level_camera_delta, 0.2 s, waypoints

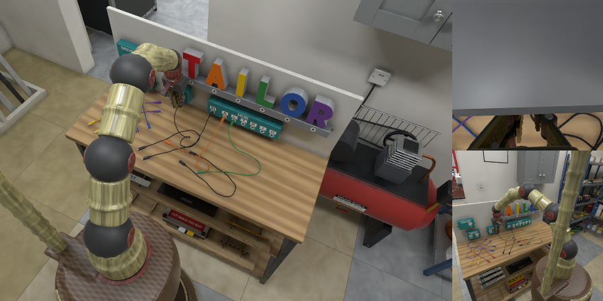R -125 1093 1014, 6 99 12, 92 -1 -40, 11. Base. Camera 1164, 7 82 57, 100 -9 0

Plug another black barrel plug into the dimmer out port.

R501496502504500498489 B500500500
